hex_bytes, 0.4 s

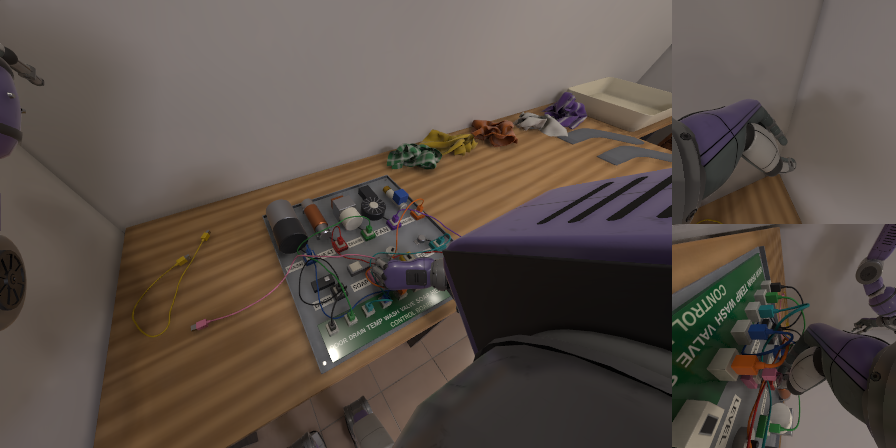R 110 503 283, -36 62 70, -93 -17 -33, 0, tips 13 39 123, 17 54 125, 7 44 69, -10 40 61. L -513 125 410, -16 73 66, 97 0 24, 13, tips 15 -27 125, 15 -66 125, 6 -43 74, -10 -40 66. Base. Head -28 50. Camera 1408, 0 76 64, 100 0 0

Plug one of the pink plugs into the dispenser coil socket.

8727C4846800800800FFF7F47C48197F682C8238008017DE80080E7DD800800800800800800DD5800800800800800800800800800800800800800800800800800
